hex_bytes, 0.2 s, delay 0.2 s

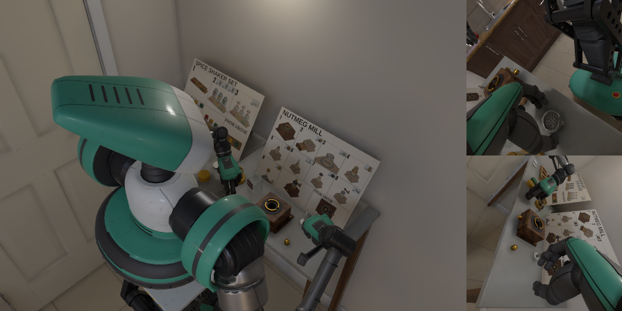R 243 1017 677, 21 96 20, -44 -9 89, 27, tips 15 26 124, 24 68 126, 6 68 125, -10 40 66, -21 39 60. L -34 1142 996, 0 100 1, -37 -1 93, 54, tips 15 -12 124, 24 -81 125, 6 -82 125, -10 -40 66, -21 -39 60. Base. Camera 2051, 0 70 72, 100 1 0

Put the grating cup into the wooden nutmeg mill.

800800800800800800B788008008008008008008008008008008008008008008008017FD8598008008006F1800800800800800800800800800800800800800800800800800800
